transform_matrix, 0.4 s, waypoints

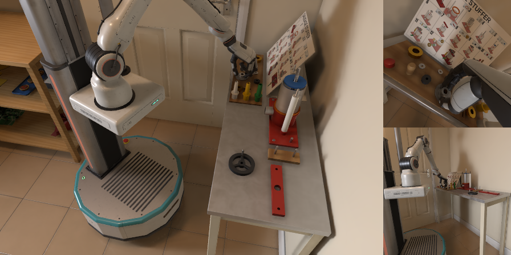R 367 594 773, 0 0 -100, 91 42 0, 31, tips 22 38 176, 34 91 178, 9 89 177, -14 57 94, -30 55 85. Base. Camera 840 -543 1594, -40 57 -71, 82 57 -1
matrix: -0.423 0.906 0.003 0.367 0.906 0.423 -0.001 0.594 -0.002 0.003 -1.000 0.773; gripper: 0.031; thumb: 0.022 0.038 0.176; index: 0.034 0.091 0.178; middle: 0.009 0.089 0.177; ring: -0.014 0.057 0.094; little: -0.030 0.055 0.085
base: 0.000 0.000 0.000

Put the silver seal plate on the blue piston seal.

matrix: -0.423 0.906 0.004 0.367 0.906 0.423 -0.001 0.594 -0.002 0.003 -1.000 0.773; gripper: 0.028; index: 0.034 0.085 0.178; middle: 0.009 0.088 0.177; ring: -0.014 0.057 0.093; little: -0.030 0.056 0.084
